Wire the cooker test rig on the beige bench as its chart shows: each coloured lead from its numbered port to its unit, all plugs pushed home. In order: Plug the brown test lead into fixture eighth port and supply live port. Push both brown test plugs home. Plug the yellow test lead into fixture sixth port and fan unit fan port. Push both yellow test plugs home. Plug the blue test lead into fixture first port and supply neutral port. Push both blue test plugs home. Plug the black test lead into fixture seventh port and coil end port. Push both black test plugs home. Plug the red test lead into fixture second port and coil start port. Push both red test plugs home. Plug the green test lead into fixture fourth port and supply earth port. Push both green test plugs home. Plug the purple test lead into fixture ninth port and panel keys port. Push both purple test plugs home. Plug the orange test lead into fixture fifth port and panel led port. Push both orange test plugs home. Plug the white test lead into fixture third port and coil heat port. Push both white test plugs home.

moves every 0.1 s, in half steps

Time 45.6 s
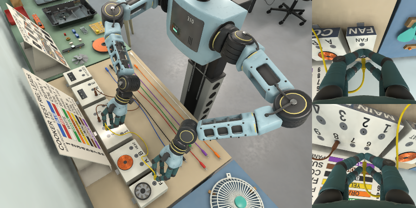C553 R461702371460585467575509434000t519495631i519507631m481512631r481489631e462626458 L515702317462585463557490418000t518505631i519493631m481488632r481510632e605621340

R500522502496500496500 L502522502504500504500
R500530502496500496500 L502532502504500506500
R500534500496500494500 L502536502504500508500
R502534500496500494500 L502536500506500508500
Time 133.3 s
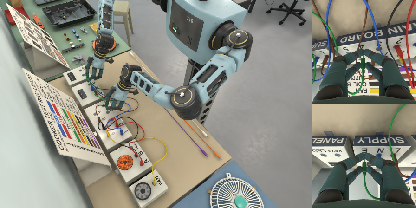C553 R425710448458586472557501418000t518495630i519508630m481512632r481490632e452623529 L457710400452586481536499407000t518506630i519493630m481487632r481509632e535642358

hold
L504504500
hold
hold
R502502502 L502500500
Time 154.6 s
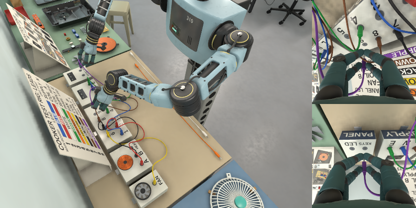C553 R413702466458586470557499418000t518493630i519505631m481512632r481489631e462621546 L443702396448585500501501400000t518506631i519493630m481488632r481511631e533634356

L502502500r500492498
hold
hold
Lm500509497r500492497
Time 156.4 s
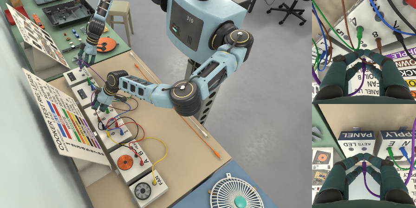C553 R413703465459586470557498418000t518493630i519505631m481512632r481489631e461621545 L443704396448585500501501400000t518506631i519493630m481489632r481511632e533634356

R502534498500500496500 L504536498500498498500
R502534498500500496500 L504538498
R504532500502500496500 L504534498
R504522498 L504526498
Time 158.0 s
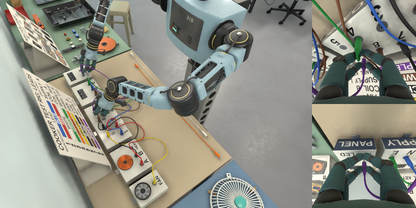C553 R413712465463588471557497418000t518493630i519505631m481512632r481489631e458622541 L443713396450586500501501400000t518506631i519493630m481489632r481511632e532638359

hold
hold
hold
R502502498500500498500 L504506498502500496500
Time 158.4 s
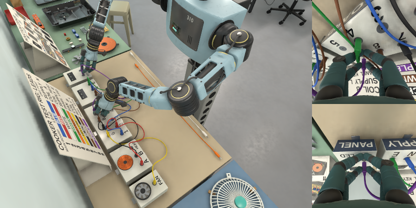C553 R413713465462588471557498418000t518493630i519505631m481512631r481490631e458622540 L443713396450586500501501400000t518506631i519493630m481489632r481511632e532639359

R502504498502500496500t500505498i500492496m500490496r500510496 L504506498502500490500t500495498i500507497m500511496r500490496
R502504498504500496500i500491496e496510492 L504506498502500484500i500508497m500511495
R502506498504500494500m500489496e496512492 L504508500500500482500
R502506500504500494500r500510496 L502508498500500482500m500511495
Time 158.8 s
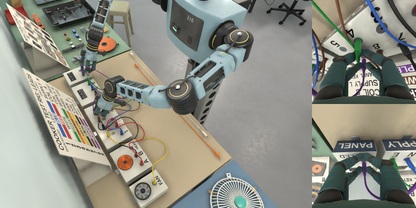C553 R413713465464589472557497418000t518493630i519505631m481512631r481490631e457623540 L443714396455589501501501400000t518505631i519493630m481489631r481511631e531638360

R502506500504500494500 L504508500500500482500
hold
R502502498
hold
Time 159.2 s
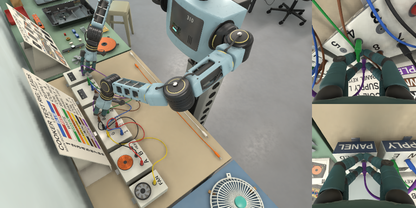C553 R413714465466590474557497418000t518493630i519505631m481512631r481490631e457624539 L443714396462593500501501400000t518506631i519494630m481489631r481511631e528638363

Rm500490496 L504506498
Lm500511496
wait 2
Rt500504499i500493497m500491497r500509497 Lt500497498i500506497m500509496r500491496
Rt500498499i500501498m500497498r500503498 Lt500503500i500500499m500503498r500497498
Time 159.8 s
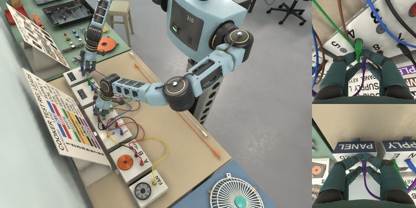C553 R413714465466590474557497418000t518493631i519505631m481512631r481490631e457624539 L443714396462593500501501400000t518506630i519494630m481489631r481511631e528638363

Rt500493500i500509500m500503499r500496500 Lt500509500i500492500m500497499r500504499
Rt500491500i500512500m500505500r500494500 Lt500510501i500490501m500495500r500506500
Rt500493501i500510501r500493500 Lt500509501i500489501m500494500r500506500
Rt500495501r500495500 Lt500508501i500490501r500506500
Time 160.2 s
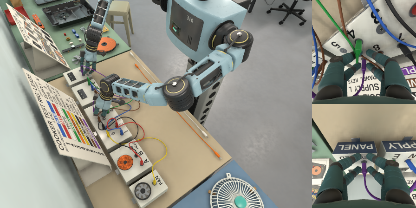C553 R413714465467591474557497418013t518486630i519515631m481516631r481485631e457624539 L443714396463593500501501400008t518513630i519488630m481485631r481514630e528638363

Rt500496501r500498500 Lt501507501i500491501m500498500r500505501
Lt501506501i500492502r500505501
R500496498502500498500 L502498498502500498500t501506502i500493502
R498488496508500494500t501497501 L500490498500500494500r500504501
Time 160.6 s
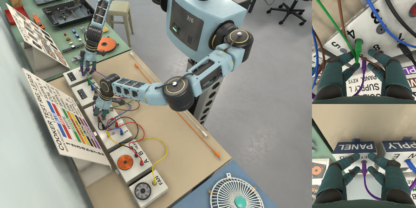C553 R413714465467591474557497418017t518483631i519517631m481517631r481483631e457624539 L443714396463593501501501400018t519517630i519483631m481483631r481516631e528638363

R496480494512500490500 L496480498498500492500t500501500i500501500m500504499r500498500
R496472494516500488500t500501500 L494472498498500490500t500494498i500508498m500509497r500492498
R500474496514500488500 L496472500498500492500t500492497i500509497m500509497r500492497
R502482496 Lt500501501i500499501m500498501r500501501
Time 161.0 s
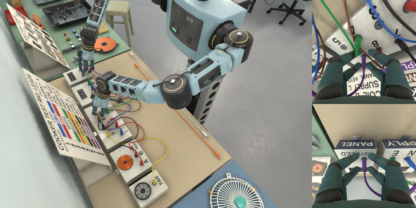C553 R412711464472594481557500418018t519482631i519517631m481517631r481483631e455622536 L442711395468595500501500400011t519515630i519487630m481488629r481512630e526636365

Lt500502502i500496502m500495502r500505502
L502496500500500498500i500495502m500494502r500506502
Lm500497501r500503501
L502498500i500499500r500501500
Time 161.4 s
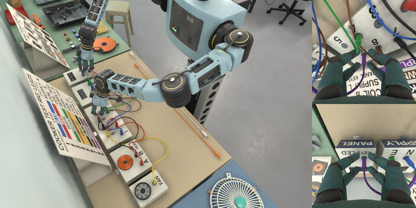C553 R412710464474595482557500418017t518483631i519517631m481517631r481483631e455622536 L442710396469595499501500400017t519517632i519483631m481484631r481517631e526636365

hold
Rt500505500i500495500m500495500r500504500 Lt500494500i500506500m500505500r500494500
hold
Rt500505500i500495500m500495500r500504500 Lt500494500m500506500
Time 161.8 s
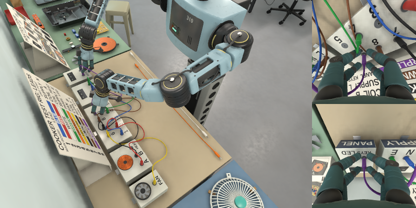C553 R412710464474595482557500418010t518487631i519513631m481513631r481486631e455622536 L442710396469595499501500400008t519512632i519487631m481487631r481512631e526635366

Rt500506500i500495500m500495500r500504500 Lt500494500i500506500m500505500r500494500
Rt500505500i500495500m500495500r500504500 Lt500494500i500506500m500505500r500494500
R502498500t500506500i500495500m500495500r500504500 Lt500494500i500506500m500501500r500499500
Rt500506500i500495500m500497500r500505500 Lt500493499i500506499r500500499
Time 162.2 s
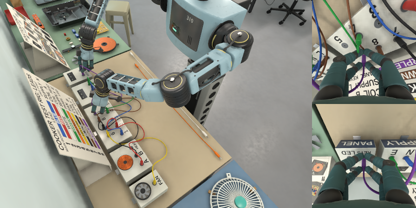C553 R412710464474595482557500418000t518493631i519508631m481509632r481489631e455622535 L442710396469595499501500400000t519506632i519492632m481489632r481511632e526635365

Rt500506500i500495500m500500499r500499500 Li500507499
Rt500506499i500494499m500500499
Rt500505499i500493499r500499499 Li500508499
Rt500505497i500494497m500495498r500505498 Lt499492496i500511494m500510496r500490496
Rt500511494i500484492m500485494r500515494 Lt499491496i500512494m500511496
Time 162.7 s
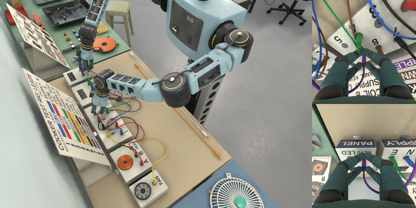C553 R412710464474595482557500418000t518496632i519508633m481510631r481489631e455622535 L442710396469595499501500400000t519505632i519493633m481490631r481510631e526635366

Rt500518489i500473483m500475486r500525487 Lr500490496
Rt500523486i500466477m500469480r500531481 Lt500491496i500512494m500510496r500490496
Lt500490495i500514493m500511495r500489495
Ri500467477 Li500515493m500513495r500487495
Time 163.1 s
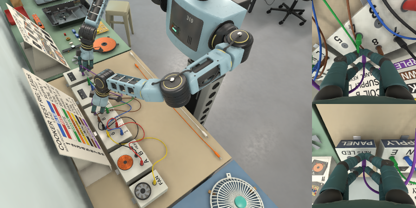C553 R412710464474595482557500418000t518497631i519507632m481508631r481492630e455622535 L442710396469595499501500400000t519503632i519493632m481491631r481509631e526635366

Lt500489495i500517492m500514494r500486494
Lt500488494i500518491m500515493r500485493
Li500519490m500516492r500484492
Lt500487493i500520489m500517491r500483492
Lt500486493i500521489m500518491r500482491
Lt500485492i500522488m500519490r500481490
Li500524487m500521489r500479489
Lt500484491i500525486m500522488r500478489
Lt500483491i500526485m500523488r500477488
Lt500482490i500527484m500524486r500476487
Li500528483m500525486r500475486
Lt500481489i500529482m500526485r500474485
Lt500481488i500530481m500527483r500473484
Lt500480488i500531480m500528483r500473483
Lt500479487i500532478m500529481r500472482
Lt500479487i500533478m500530481r500471481
Lt500478486i500534477m500531480r500470480
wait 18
L502500498
R504500500 L502502498
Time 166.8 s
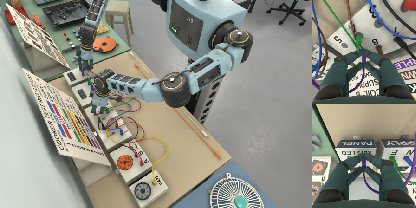C553 R412710464474595482557500418000t518497631i519507632m481508631r481492630e455622535 L442710396469595499501500400000t519502631i519493632m481492631r481508631e526635366

R504502500 L502504500
R504506498 L502506500
R502510498 L502510500
R502514500 L502514498
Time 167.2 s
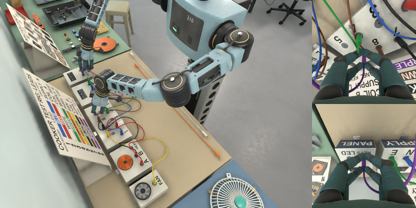C553 R412710464474595482557500418000t518497631i519507632m481507630r481492630e454622535 L442710396469595499501500400000t519502631i519493632m481492631r481508631e525636366

R502516500 L502518498
R502518500 L502520498
R502520500 L500520498
L500518498r500470481
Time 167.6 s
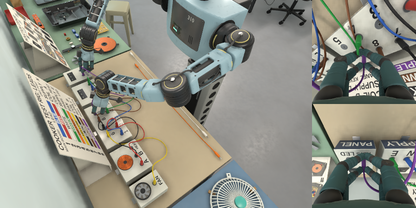C553 R412712464473595482557500418000t518497631i519507632m481507630r481492630e454622534 L441712396469595499501500400000t519502631i519493632m481492631r481508630e525637366

R502514502
hold
hold
R500508502t500520487i500468478m500472481r500528482 L502508498t500480487i500532478m500529481r500471482
R502502504t500510493i500480487m500482490r500518490 L502504500t500490493i500521487m500519489r500482490
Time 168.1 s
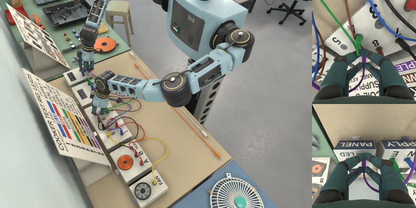C553 R412712464473594482557500418000t518497631i519507632m481507630r481492630e454623534 L441712396468595500501500400000t519502631i519493632m481492631r481508630e525637367

R502498504t500494498i500499496m500500498r500501498 L502500500t500506498i500501496m500501497r500499498
R502494504t500485500i500511499m500510501r500491501 L504496500t500515500i500490499m500491500r500509500
Rm500511501r500489501 L504494500i500487500m500490501r500511501
Rm500511501r500489501 Li500487501m500490501r500511501
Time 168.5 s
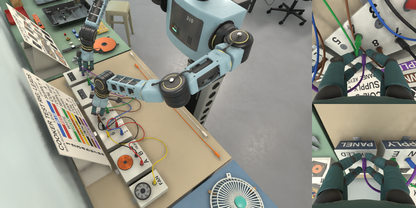C553 R412712464474595482557500418012t519485630i519513630m481514631r481486630e454622535 L441712396469595499501500400011t519514631i519487631m481486630r481514630e525637366

Ri500505501m500506501r500495501 Li500493501m500495501r500505501
Rm500501500r500499500 Li500499500m500499500r500501500
Lt500501500
Rr500501500
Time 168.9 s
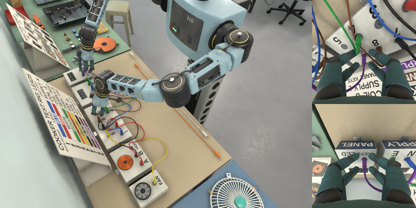C553 R412711464474595482557500418020t519482631i519518631m481519631r481481631e455622535 L441711396469595499501500400021t519518631i519481631m481481631r481519631e526636366

R502498500
R504492500 L506492500
R506482502 L508484500
R512470506 L514470500
R516460510 L520460500e508474480
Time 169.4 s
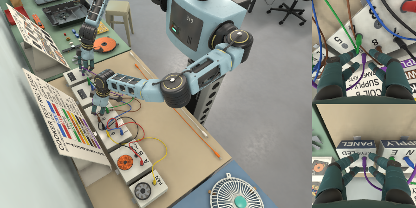C553 R413709465474595482557500418020t519482631i519518631m481519631r481482631e455622537 L442709396469595499501500400021t519518631i519481631m481482631r481519631e526635365

R516462510 L522458500
R514466506 L522460500
R516468506504496498500 L530458496500502498500
R518462506508494498500 L544452490498504494500
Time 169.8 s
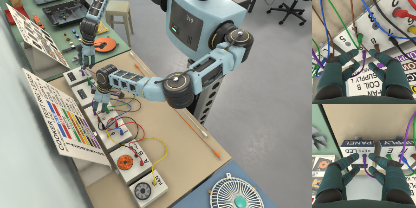C553 R415704466474595482557500418020t519482631i519518631m481519631r481482631e457620540 L445703396469595499501500400021t519518631i519481631m481482631r481519631e528631361

R528454510516488496500 L568448479494508486500
R540448514524480496500 L592448469490512478500
R556444520536470494500 L616452457484518470500
R572448523546464492500e492478484 L636456449480522462500
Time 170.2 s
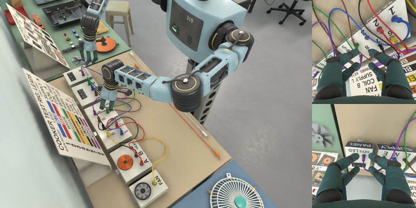C553 R420696468477597491565508424020t519482631i519518631m481519631r481482631e458619541 L458695392478597496495495400021t519518631i519481631m481482631r481519631e534625354

R586456525552460490500e484476472 L652464441478526456500
R594466525556456488500 L660470437478528452500
R598476527560454488500 L664478437476530448500
R600486527560454488500 L664484437476530448500
